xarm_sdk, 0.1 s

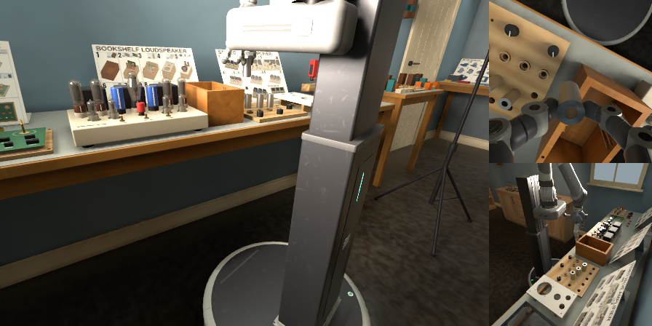R 362 -174 1057, -1 -1 -100, -13 99 0, 24, tips 0 -25 175, 30 108 170, 0 22 177, -30 101 174. Base. Camera -289 625 1086, 57 -71 -41, -77 -64 4
arm.set_servo_cartesian([362.3, -174.4, 1056.6, -179.7, -0.4, -172.5])
arm.set_gripper_position(134)
arm.move_thumb(0.0, -24.9, 175.0)
arm.move_index(30.3, 107.9, 170.3)
arm.move_middle(0.0, 22.5, 177.2)
arm.move_ring(-30.3, 101.3, 174.4)
base.move(0.0, 0.0, 0.0)

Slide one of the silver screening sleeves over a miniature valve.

arm.set_servo_cartesian([387.7, -124.4, 1057.5, -180.1, -0.2, -172.4])
arm.set_gripper_position(50)
arm.move_thumb(0.0, 5.7, 160.4)
arm.move_index(30.3, 108.1, 170.6)
arm.move_middle(0.0, -23.6, 151.3)
arm.move_ring(-30.3, 107.5, 170.1)
base.move(0.2, 0.0, 0.0)
